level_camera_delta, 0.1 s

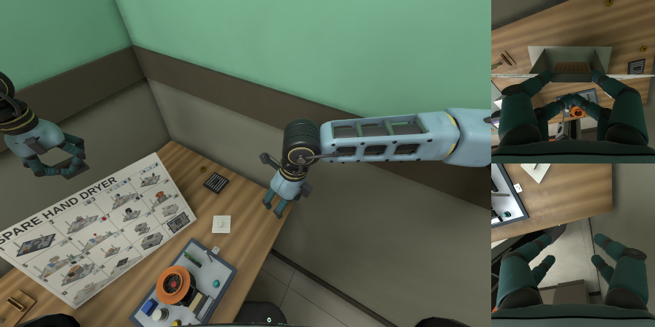R 103 472 252, 0 100 0, 72 0 70, 58, tips 18 -38 130, 19 37 131, -19 37 131, -19 -37 131. L -438 380 299, -2 100 2, 75 0 66, 48, tips 20 29 130, 19 -35 131, -19 -5 124, -19 4 124. Base. Camera 1542, 0 78 63, 100 0 0

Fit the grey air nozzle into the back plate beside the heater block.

R500500501500500500501t500500500i500501500m500501500r500499500 L500500501500500500485t499456477i499562455m500533470r500467470 B475493512
